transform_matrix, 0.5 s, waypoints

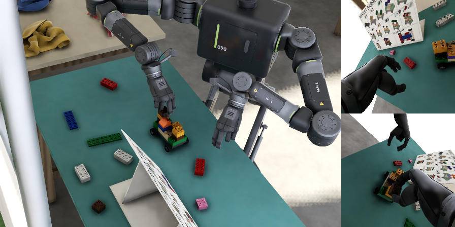R 319 -153 115, 1 0 -100, 49 87 1, 26, tips 15 26 124, 24 67 125, 6 67 125, -10 43 56, -22 42 51. L 342 83 103, 0 0 -100, -100 0 0, 45, tips 15 -17 124, 24 -77 126, 6 -76 126, -10 -40 66, -22 -40 59. Base. Camera 1529 339 1341, -68 -26 -69, -43 90 8
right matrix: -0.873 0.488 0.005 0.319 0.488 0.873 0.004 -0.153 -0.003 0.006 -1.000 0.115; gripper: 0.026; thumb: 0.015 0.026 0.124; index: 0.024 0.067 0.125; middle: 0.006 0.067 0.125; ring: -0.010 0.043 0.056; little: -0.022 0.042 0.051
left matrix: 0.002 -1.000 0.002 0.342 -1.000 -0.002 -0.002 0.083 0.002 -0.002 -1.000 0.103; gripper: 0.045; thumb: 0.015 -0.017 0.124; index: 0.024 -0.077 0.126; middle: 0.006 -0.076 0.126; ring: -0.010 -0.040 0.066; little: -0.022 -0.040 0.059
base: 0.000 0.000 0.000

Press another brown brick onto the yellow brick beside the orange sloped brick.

right matrix: -0.873 0.488 -0.001 0.317 0.488 0.873 0.001 -0.155 0.001 0.001 -1.000 0.105; gripper: 0.011; thumb: 0.017 0.048 0.118; index: 0.023 0.057 0.123; middle: 0.006 0.057 0.122; ring: -0.011 0.043 0.056; little: -0.021 0.042 0.050
left matrix: 0.003 -1.000 0.000 0.342 -1.000 -0.003 -0.002 0.083 0.002 0.000 -1.000 0.102; thumb: 0.015 -0.017 0.125; middle: 0.006 -0.077 0.126; ring: -0.010 -0.040 0.065; little: -0.021 -0.039 0.059
